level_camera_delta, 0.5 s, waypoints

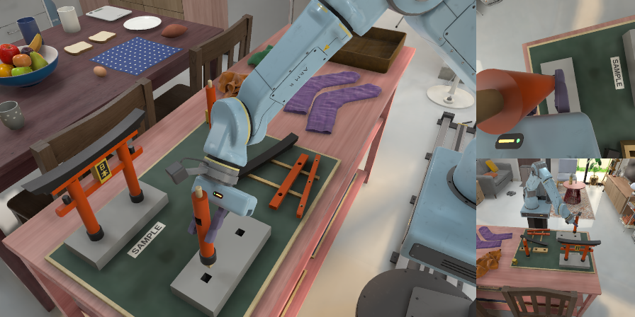R -82 484 374, -38 71 -60, -84 0 54, 24. Base. Camera 660, -2 66 75, 100 3 0

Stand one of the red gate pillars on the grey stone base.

R497519486499496500476 B500500500
